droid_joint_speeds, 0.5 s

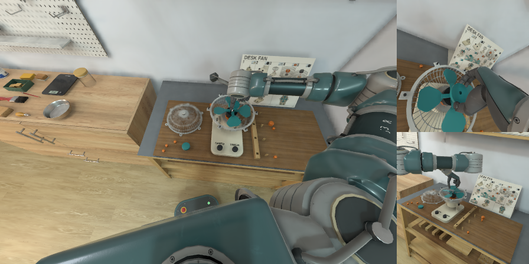R joints 91 65 -107 119 45 -85 108, 501 -293 237, 0 -1 -100, 69 -72 1, 44, tips 15 14 124, 24 73 125, 6 74 125, -10 42 56, -22 42 51. Torso joints 840. Base. Head -14 60. Camera 118 -21 724, 48 -11 -87, -23 -97 0

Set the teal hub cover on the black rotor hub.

[-0.01, 0.00, 0.00, -0.01, -0.01, 0.01, 0.00, 0.69, 0.002, 0.002, 0.000, 0.000, 0.000, 0.000, 0.000, 0.000, 0.000, 0.000, 0.000, 0.000, 0.000, 0.000, 0.000, 0.000, 0.000, 0.000, 0.000, 0.00, 0.00]
